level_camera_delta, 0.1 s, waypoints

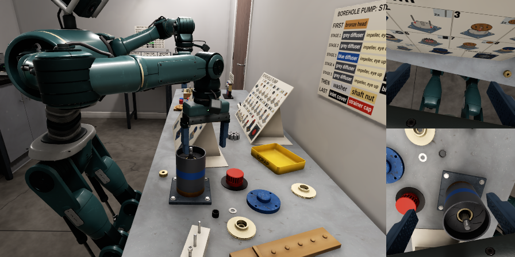R 35 274 567, 0 100 0, -92 0 -40, 99. L -32 177 948, 0 100 0, 1 0 -100, 110. Base. Camera 457, 1 37 93, 100 -1 0

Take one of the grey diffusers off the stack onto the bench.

R475489529499500501500 L500500500 B500500500
